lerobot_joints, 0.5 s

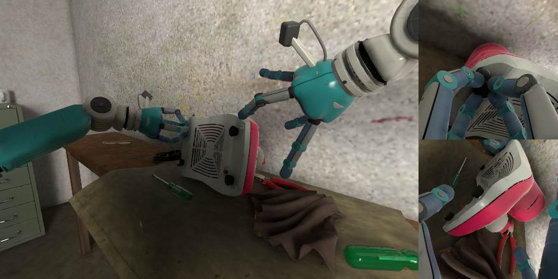R joints 89 13 -69 79 78 -33 109, 470 235 194, 15 86 -49, 93 -29 -22, 95, tips 0 -54 123, 92 0 112, 0 54 123, -95 0 110. L joints -3 51 23 103 91 -39 139, 510 511 145, 92 -31 -23, 19 -15 97, 13, tips 0 8 121, 15 0 120, 0 -18 121, -9 0 117. Torso joints 312. Head 44 12. Camera 146 65 235, 70 68 -21, 69 -72 0
{"right_j1.pos": 88.9, "right_j2.pos": 13.3, "right_j3.pos": -68.6, "right_j4.pos": 79.1, "right_j5.pos": 78.4, "right_j6.pos": -32.6, "right_j7.pos": 108.7, "right_grip.pos": 75, "right_thumb_x.pos": 0.0, "right_thumb_y.pos": -54.2, "right_thumb_z.pos": 122.9, "right_index_x.pos": 92.1, "right_index_y.pos": 0.0, "right_index_z.pos": 112.2, "right_middle_x.pos": 0.0, "right_middle_y.pos": 54.2, "right_middle_z.pos": 123.0, "right_ring_x.pos": -94.9, "right_ring_y.pos": 0.0, "right_ring_z.pos": 109.8, "left_j1.pos": -2.7, "left_j2.pos": 51.2, "left_j3.pos": 23.0, "left_j4.pos": 103.3, "left_j5.pos": 90.9, "left_j6.pos": -38.9, "left_j7.pos": 139.1, "left_grip.pos": 10, "left_thumb_x.pos": 0.0, "left_thumb_y.pos": 8.3, "left_thumb_z.pos": 120.5, "left_index_x.pos": 15.5, "left_index_y.pos": 0.0, "left_index_z.pos": 120.3, "left_middle_x.pos": 0.0, "left_middle_y.pos": -17.7, "left_middle_z.pos": 121.1, "left_ring_x.pos": -9.0, "left_ring_y.pos": 0.0, "left_ring_z.pos": 117.1, "t1.pos": 312.4, "pan.pos": 44.0, "tilt.pos": 12.1}

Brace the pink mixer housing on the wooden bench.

{"right_j1.pos": 89.2, "right_j2.pos": 11.2, "right_j3.pos": -69.3, "right_j4.pos": 76.9, "right_j5.pos": 75.9, "right_j6.pos": -32.2, "right_j7.pos": 110.9, "right_grip.pos": 75, "right_thumb_x.pos": 0.0, "right_thumb_y.pos": -53.8, "right_thumb_z.pos": 123.5, "right_index_x.pos": 96.0, "right_index_y.pos": 0.0, "right_index_z.pos": 108.2, "right_middle_x.pos": 0.0, "right_middle_y.pos": 53.8, "right_middle_z.pos": 122.7, "right_ring_x.pos": -96.6, "right_ring_y.pos": 0.0, "right_ring_z.pos": 108.2, "left_j1.pos": -2.8, "left_j2.pos": 51.2, "left_j3.pos": 23.0, "left_j4.pos": 103.5, "left_j5.pos": 90.7, "left_j6.pos": -38.8, "left_j7.pos": 139.4, "left_grip.pos": 0, "left_thumb_x.pos": 0.0, "left_thumb_y.pos": -17.7, "left_thumb_z.pos": 98.5, "left_index_x.pos": -19.9, "left_index_y.pos": 0.0, "left_index_z.pos": 89.3, "left_middle_x.pos": 0.0, "left_middle_y.pos": 21.8, "left_middle_z.pos": 87.2, "left_ring_x.pos": 20.1, "left_ring_y.pos": 0.0, "left_ring_z.pos": 91.3, "t1.pos": 312.5, "pan.pos": 43.9, "tilt.pos": 12.2}
